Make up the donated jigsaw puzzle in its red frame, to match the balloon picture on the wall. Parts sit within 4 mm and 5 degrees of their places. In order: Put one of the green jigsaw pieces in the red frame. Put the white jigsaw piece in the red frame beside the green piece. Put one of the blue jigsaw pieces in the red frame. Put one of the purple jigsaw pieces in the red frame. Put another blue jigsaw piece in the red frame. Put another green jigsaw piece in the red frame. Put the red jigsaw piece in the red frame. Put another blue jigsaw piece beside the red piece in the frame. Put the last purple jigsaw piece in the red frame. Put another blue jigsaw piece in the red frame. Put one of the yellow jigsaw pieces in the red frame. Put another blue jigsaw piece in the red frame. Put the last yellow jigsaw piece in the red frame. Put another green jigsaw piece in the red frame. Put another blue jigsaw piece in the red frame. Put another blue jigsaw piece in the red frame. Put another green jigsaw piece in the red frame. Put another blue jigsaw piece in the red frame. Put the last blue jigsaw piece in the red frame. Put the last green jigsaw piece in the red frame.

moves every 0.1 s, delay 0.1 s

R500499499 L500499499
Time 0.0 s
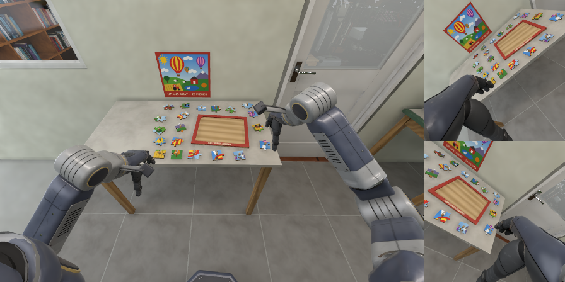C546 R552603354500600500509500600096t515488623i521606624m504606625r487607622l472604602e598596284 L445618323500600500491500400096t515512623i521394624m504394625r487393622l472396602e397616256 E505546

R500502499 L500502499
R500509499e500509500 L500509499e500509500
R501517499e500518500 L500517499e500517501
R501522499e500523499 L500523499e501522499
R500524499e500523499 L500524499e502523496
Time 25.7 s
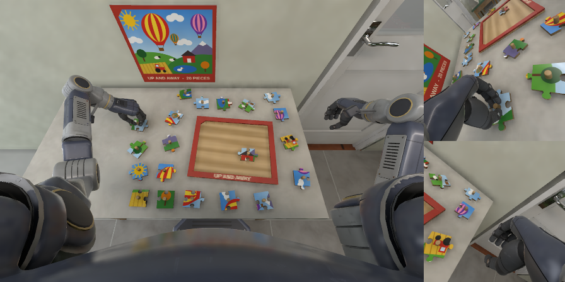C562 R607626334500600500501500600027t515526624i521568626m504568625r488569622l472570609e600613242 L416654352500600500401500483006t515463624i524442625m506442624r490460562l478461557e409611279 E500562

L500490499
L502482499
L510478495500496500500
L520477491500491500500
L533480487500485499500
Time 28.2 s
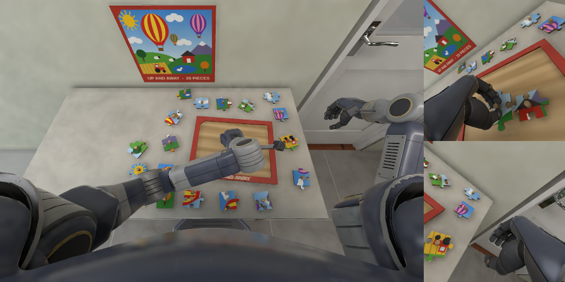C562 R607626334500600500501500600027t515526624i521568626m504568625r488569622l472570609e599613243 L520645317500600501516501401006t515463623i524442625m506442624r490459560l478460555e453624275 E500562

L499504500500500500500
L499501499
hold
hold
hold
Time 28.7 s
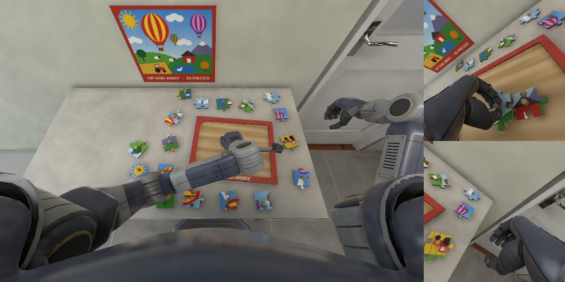C562 R607626334500600500501500600027t515526624i521568626m504568625r488569622l472570609e599613243 L520649317500600501516501401006t515463623i524442625m506442624r490459560l478460555e452625274 E500562

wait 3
L499499499
hold
hold
L498500498502499499500
L498502497504499498500
L499505497
L499507498t501499500
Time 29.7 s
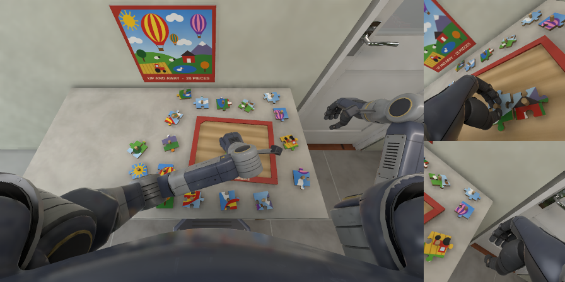C562 R607626334500600500501500600027t515526624i521568626m504568625r488569622l472570609e599613243 L520649316502600504517504402006t515463623i524442625m506442624r490459560l478460555e451626272 E500562

L499507499500499500500
L500505499
L500502499
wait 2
Lt500499500i500501500
L499499499t499500500i500501500
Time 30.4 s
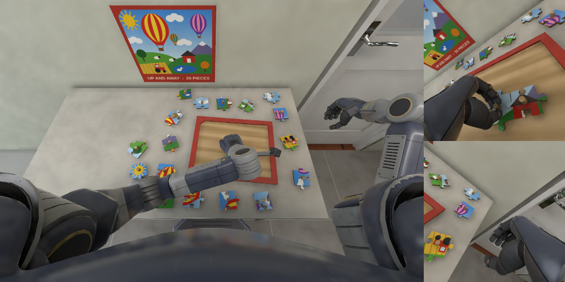C562 R607626334500600500501500600027t515526624i521568626m504568625r488569622l472570609e599613243 L520652316502600504518504402007t516464624i524442625m506442624r490459560l478460555e451626271 E500562

Lt500502500i500498500m500498500
L499499499t500503500i500497500m500497500
L499498499t500504500i500495500m500495500
L499495499t500507500i500492500m500493500r500500502l500500501
L499488499t500507500m500494501l500501502
L498483500m500496501r499500503l501501503
L491480505m500498501l501501503
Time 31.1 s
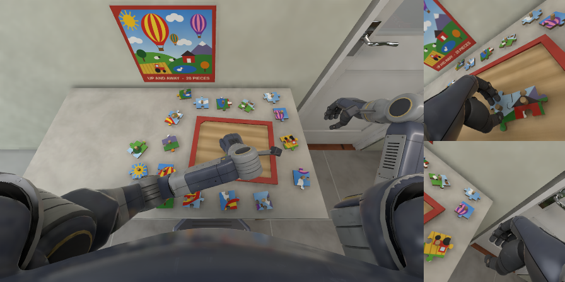C562 R607626334500600500501500600027t515526624i521568626m504568625r488569622l472570609e599613243 L520649316502600504518504402022t515471624i524434625m506435624r490459562l478460556e452626272 E500562

L482481511r500500502l500500502
L471489519r500500502l500500501
L462496525499500500500e480504492
L457499528r500501501
L455500530500500501500r500501501
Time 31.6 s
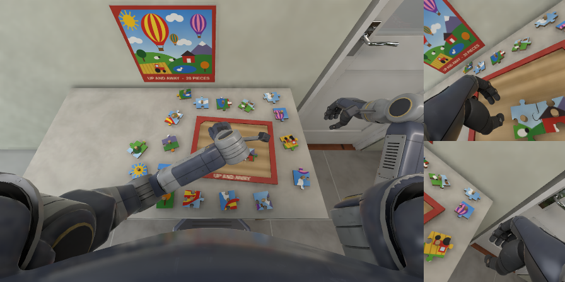C562 R607626334500600500501500600027t515526624i521568626m504568625r488569622l472570609e599613243 L508642324502600503518503402026t515473624i524433625m506433625r490459565l479461559e446626271 E500562

L455500530500500501500
L455499530
L454499531499500500500
L454500531
L454500531500501501500
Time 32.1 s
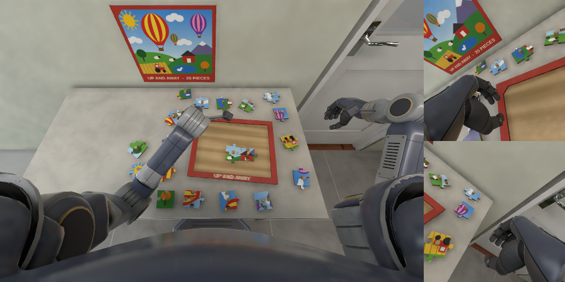C562 R607626334500600500501500600027t515526624i521568626m504568625r488569622l472570609e600613243 L483642342501600501518501402026t515473624i524433625m506433625r490460566l479461559e439628265 E500562

L455500530e487496508
L457504528500500500500e486495508
L461510525
L471514519500500500500
L481514512
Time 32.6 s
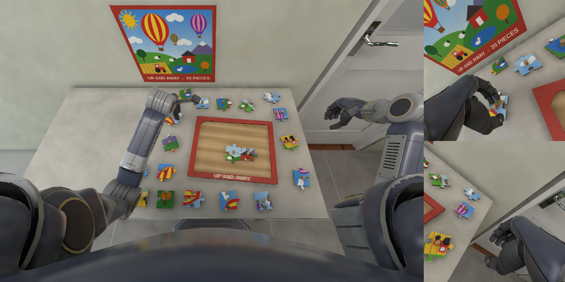C562 R607626334500600500501500600027t515526624i521568626m504568625r488569622l472570609e600613243 L460645358501600500517500401026t515473624i524433625m506433625r490460566l479461559e432626268 E500562

L490508505
hold
hold
hold
hold
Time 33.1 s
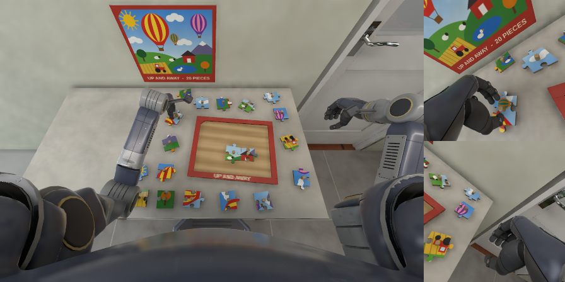C562 R607626334500600500501500600027t515526624i521568626m504568625r488569622l472570609e600613243 L455649362500600500517500401026t515473624i524433625m506433625r490460566l479461559e432626267 E500562

L500505500t500497500i500504500m500504500
L500511500t500490500i500511500m500511500
L499511499t500494500i500506500m500505500
L499508498i499501499m500502499r500500499l500500499
L499504499i500503500m500503500r500499500l500500501
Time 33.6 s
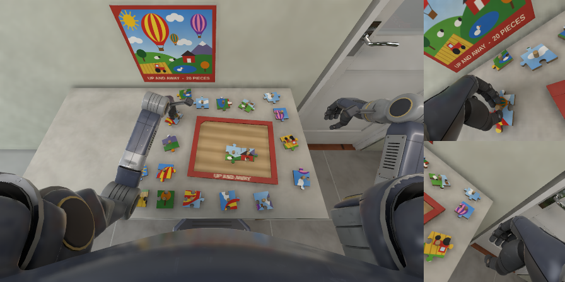C562 R607626334500600500501500600027t515526624i521568626m504568625r488569622l472570609e600613243 L455653362500600500517500401011t515466624i524441625m506440625r490460566l479461559e432626266 E500562

Lt500498500r500500501l500500501
Lr500500501
Lt500497501
Lt499500500i499501499m500501499
Lt500498499i499503499m500502499r500500498l501500498
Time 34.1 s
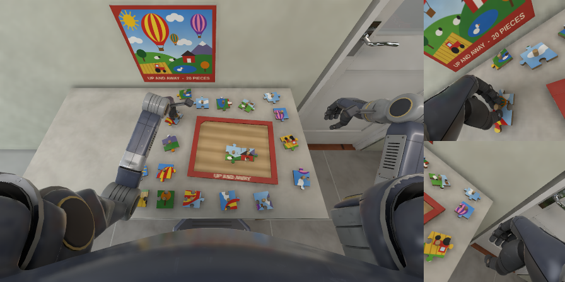C562 R607626334500600500501500600027t515526624i521568626m504568625r488569622l472570609e600613243 L455653362500600500517500401007t515465625i524443626m506443625r490460566l478461560e432627266 E500562

Li499502499r500500497
L500498499t501496499i500503500m500503500r500500497l501500497
L500491499r500500497
L501483498500501500500l500500498
L509478494500506500500r500499498l500499498
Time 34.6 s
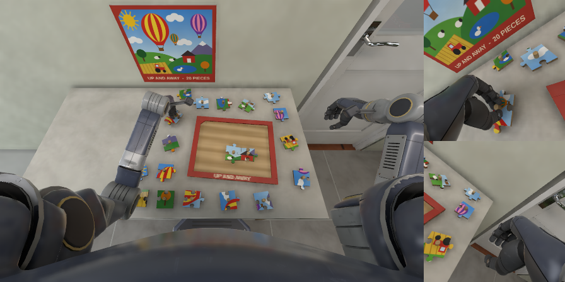C562 R607626334500600500501500600027t515526624i521568626m504568625r488569622l472570609e600613243 L455651362500600500516500401005t515465624i524444626m507445625r490460563l479461557e432626266 E500562

L520477490500512500500t500496499
L533480484500519500500r500499499
L543485479500525500500
L550492477500528500500
L553497476500530500500e500498505
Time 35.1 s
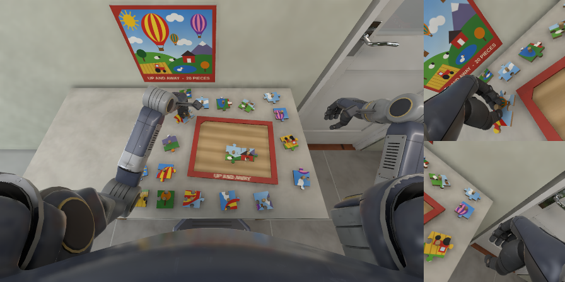C562 R607626334500600500501500600027t515526624i521568626m504568625r488569622l472570609e600613243 L472641354500600501483501402005t515465624i524444626m507445626r490459561l479460555e432626268 E500562

L554500475499531500500
L553500475500531500500
L554500475500531499500t500497499
L553500475499531499500
L550501477500529499500
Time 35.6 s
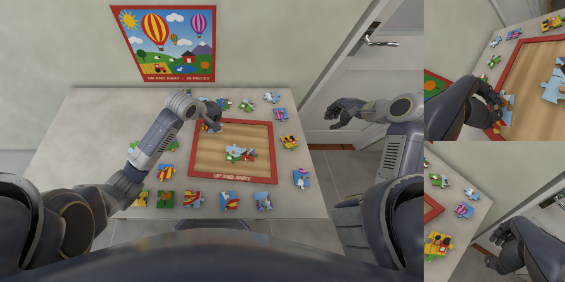C562 R607626334500600500501500600027t515526624i521568626m504568625r488569622l472570609e600613243 L502641341499600500430500429005t515465624i524444626m507445626r490459561l479460555e434624273 E500562

L545503479500526499500
L533506484500519500500
L521509489500513499500
L510513494
L502515498500501499500m500502498
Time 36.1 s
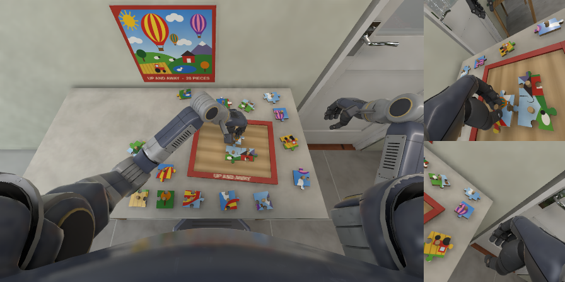C562 R607626334500600500501500600027t515526624i521568626m504568625r488569622l472570609e599613243 L522644332500600500408500460005t515465624i524445626m507445626r490459561l479460555e438620282 E500562

L499511499
L499504500
hold
hold
hold
L498500500498498497500
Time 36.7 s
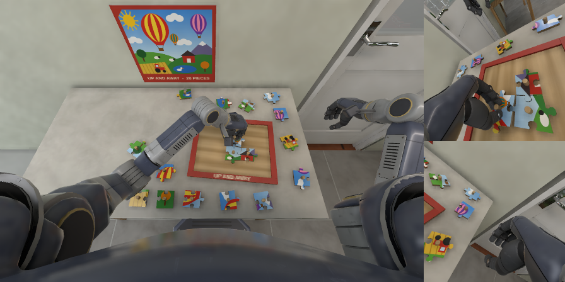C562 R607626334500600500501500600027t515526624i521568626m504568625r488569622l472570609e599613243 L522648332500600500408500460005t515465624i524445626m507446624r490459561l479460555e438621280 E500562

L498501500496497494500
L498502500497498496500
L498503499
L499504499
L500505499
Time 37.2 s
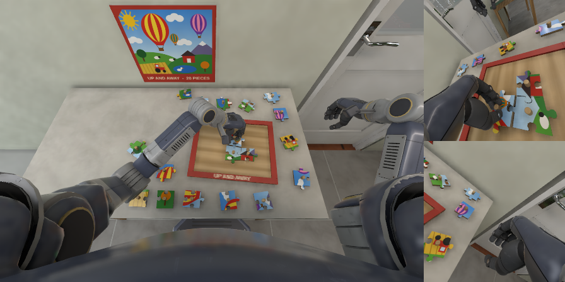C562 R607626334500600500501500600027t515526624i521568626m504568625r488569622l472570609e600613243 L522649332505600496410503457005t515465624i524445626m507446624r490459561l479460555e438622278 E500562

L500505499
L499504499500499500500
hold
L499500499
Lt501496499m499501500e497498503
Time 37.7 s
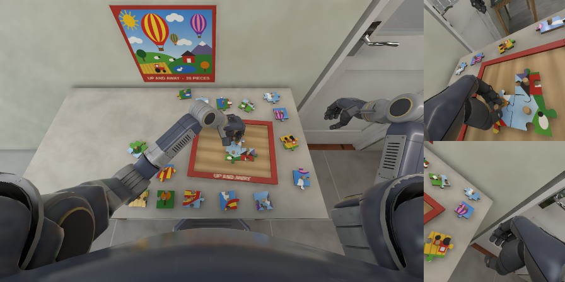C562 R607626334500600500501500600027t515526624i521568626m504568625r488569622l472570609e599613243 L522652332505600496410503457005t515465624i524445626m507446624r490459561l479460555e438623277 E500562

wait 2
Lt501497499
L499499499t500499500i500501500m501500500
Lt500501500i500499500m500499500
L499498500t500502500i500498500m500497500
L499497499t500504500i500496500m500496500
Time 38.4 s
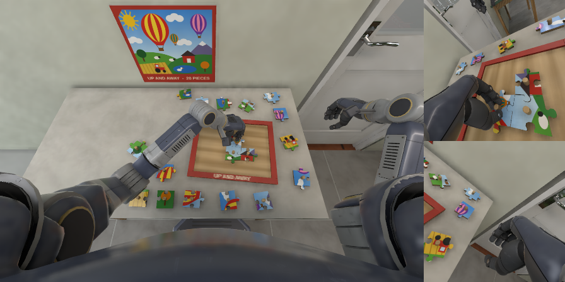C562 R607626334500600500501500600027t515526624i521568626m504568625r488569622l472570609e599613243 L522652332505600496410503457006t515466624i524444626m506445625r490459561l479460555e437623278 E500562

L499495499t500505500i500495500m500495500
L499489499t500507500i500490500m500490500r500500502l500500502
L498483499t500505500r500501503
L490480499
L478482498r500500502l500500502
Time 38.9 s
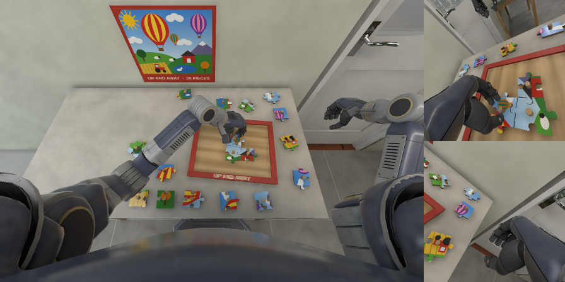C562 R607626334500600500501500600027t515526624i521568626m504568625r488569622l472570609e599613243 L521646332505600496410503457024t515473624i524433626m506434625r490460563l478460557e437622279 E500562

L465489497501499501500r500500502
L455496496
L449499496501499501500l500501501
L445500496501498502500m500499501
L444501496500498502500
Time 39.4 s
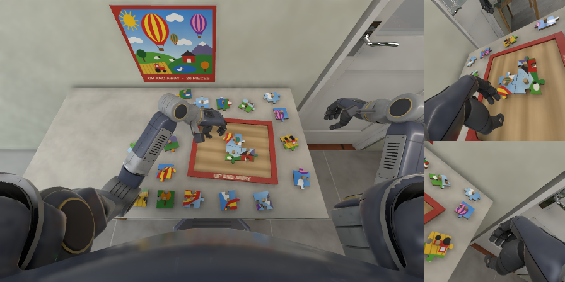C562 R607626334500600500501500600027t515526624i521568626m504568625r488569622l472570609e600613243 L499642331504600498411503455026t515474624i524432626m506433625r490460566l478460559e432625269 E500562

L445500497500499502500
L445500497500499502500
L444501497500498502500
L447506496501499502500e498502485
L453511497501499502500
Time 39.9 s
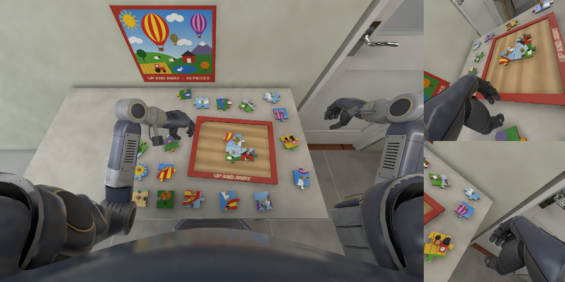C562 R607626334500600500501500600027t515526624i521568626m504568625r488569622l472570609e600613243 L468642330502600500413501451027t515474624i524432626m506432626r490460566l478461559e431629255 E500562

L464514497
L476514498
L488509499
hold
hold
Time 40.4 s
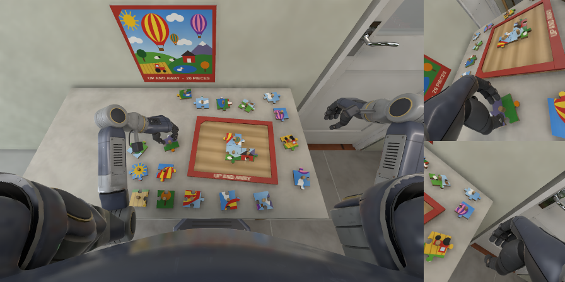C562 R607626334500600500501500600027t515526624i521568626m504568625r488569622l472570609e600613243 L454649329501600500413500451027t515474624i524432626m506432626r490460566l478461559e432630250 E500562

hold
L500506500t500492501i500506500m500509500
L500512500t500489501m500512500
L500511499t500492500i500507499m500506499
L499508499t500494499i500507499m500504499
Lt500496498i499503499m500503499l501500500
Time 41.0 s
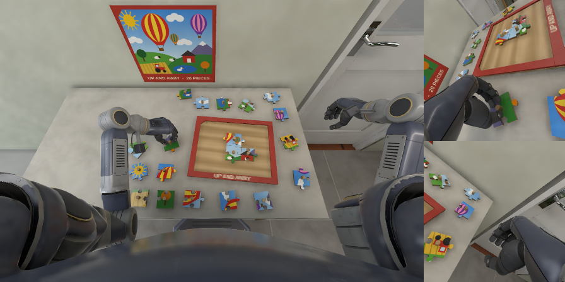C562 R607626334500600500501500600027t515526624i521568626m504568625r488569622l472570609e600613243 L454652329500600500413500451010t515465625i524438626m506442626r490460566l478461559e434630249 E500562

L499501499t500496499r500500498l501500498
Li499500500r500500497
Li500501500l500500497
Li500502500r500500498
Lt500497499r500499498l500499498
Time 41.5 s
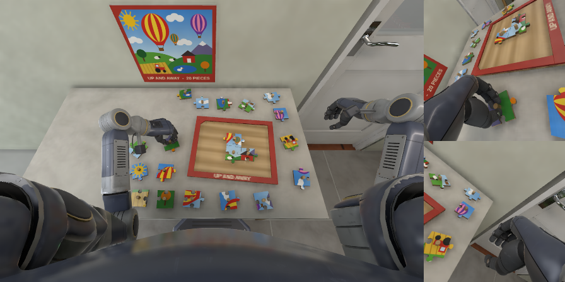C562 R607626334500600500501500600027t515526624i521568626m504568625r488569622l472570609e600613243 L454654329500600500413500451005t515463624i524441625m506443625r490460563l479461556e434630249 E500562

Lm500502499
L500498499
L500491499
L501483499
L510478498500501500500
L521477496500503500500
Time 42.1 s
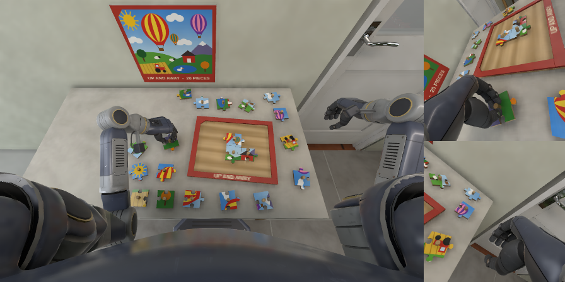C562 R607626334500600500501500600027t515526624i521568626m504568625r488569622l472570609e600613243 L455650329500600500413500451005t515463624i524441625m506443625r491459561l479460555e433630250 E500562

L534480494500505500500
L545485492500507500500
L552492491500508500500
L556498490500508500500
L556500491500508499500e498496519
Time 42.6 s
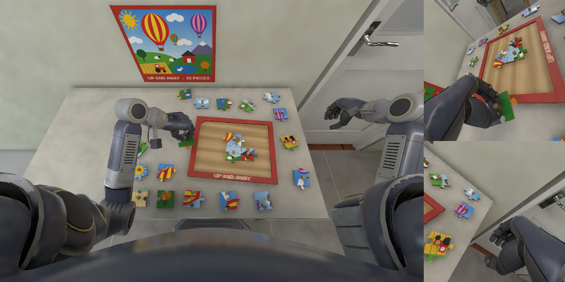C562 R607626334500600500501500600027t515526624i521568626m504568625r488569622l472570609e600613243 L475641326499600500408499461005t515463624i524442625m506443625r491459561l479460555e431629256 E500562

L555500491500508499500e498494525
L555499491501508499500e502492529
L556500491501508499500
L556500490500508499500
L556500490500508499500
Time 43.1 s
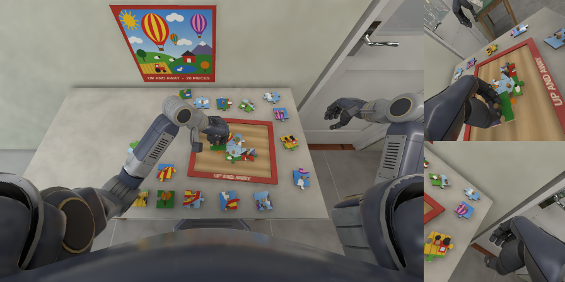C562 R607626334500600500501500600027t515526624i521568626m504568625r488569622l472570609e600613243 L507641321499600500403499476005t515463624i524442625m506443625r491459561l479460555e432625271 E500562

L556499491501508499500
L555499492501508499500
L552501492500508499500
L546504492500507499500
L535506494500505499500
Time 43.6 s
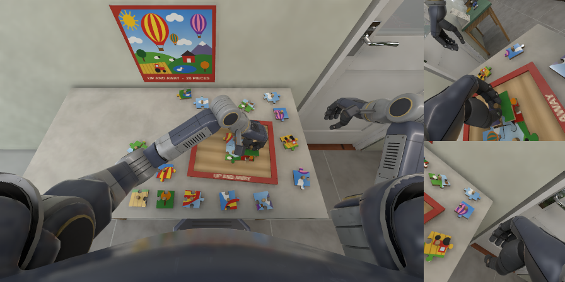C562 R607626334500600500501500600027t515526624i521568626m504568625r488569622l472570609e599613243 L538641316499600500400499492005t515463624i524442625m506443625r491459561l479460555e446616289 E500562

L522509497500503499500
L509513499
L501515500
L499511500501500499500
hold
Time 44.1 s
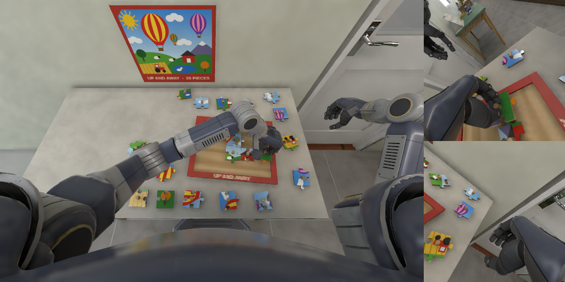C562 R607626334500600500501500600027t515526624i521568626m504568625r488569622l472570609e599613243 L550647314499600500400499497005t515463624i524442625m506443625r491459561l479460555e453614291 E500562

L499501499
L499500499
hold
hold
L497499499499499497500
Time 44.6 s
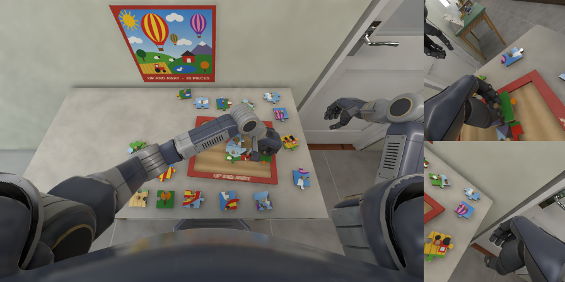C562 R607626334500600500501500600027t515526624i521568626m504568625r488569622l472570609e599613243 L550649314499600500400500497005t515463624i524442625m506443625r491459561l479460555e453614291 E500562

L496499499498498496500
L497501499498498497500
L499503499
L499505499
L499506499
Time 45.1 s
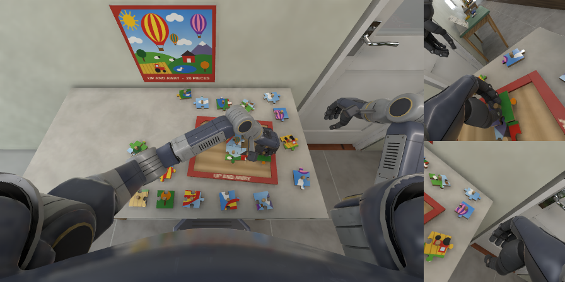C562 R607626334500600500501500600027t515526624i521568626m504568625r488569622l472570609e599613243 L549650314504600498400504495005t515463624i524442625m506443625r491459561l479460555e451616289 E500562

L499505500
L499506500
L499506499
hold
hold
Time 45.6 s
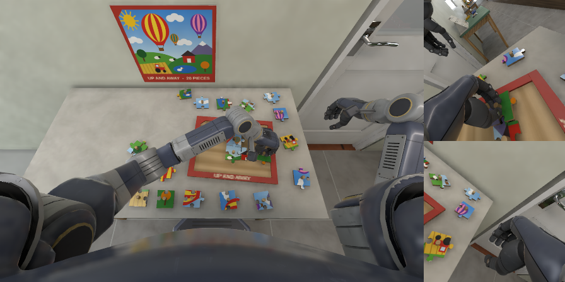C562 R607626334500600500501500600027t515526624i521568626m504568625r488569622l472570609e600613243 L549650315504600498400504495004t515461623i524441626m506443625r491459561l479460555e451616289 E500562

L498501499
L498497499
L499494499502500502500
L500492499503500504500e503492509
L500494498
